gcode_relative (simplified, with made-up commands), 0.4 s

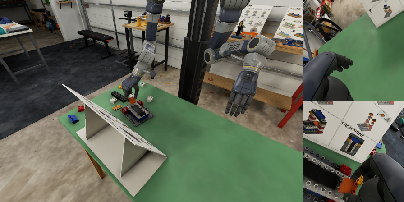R 458 -80 72, 1 -2 -100, 96 -29 1, 15, tips 15 26 124, 15 66 125, 6 45 63, -10 43 56, -22 41 51. L 289 371 164, 0 0 -100, -99 -11 0, 96, tips 15 12 123, 21 -106 124, 4 -106 125, -13 -107 122, -28 -104 102. Base. Camera 855 416 563, -58 -51 -63, -65 76 -2

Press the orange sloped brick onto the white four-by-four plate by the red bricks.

T1 G91 G1 X3.4 Y-1.5 Z-3.8 A-0.2 B-0.2 C0.1 S0.3
T1 M100 (thumb) 0.5 -2.1 1.0
T1 M100 (index) 0.4 1.8 1.6
T2 G91 G1 X-0.4 Y0.0 Z0.1
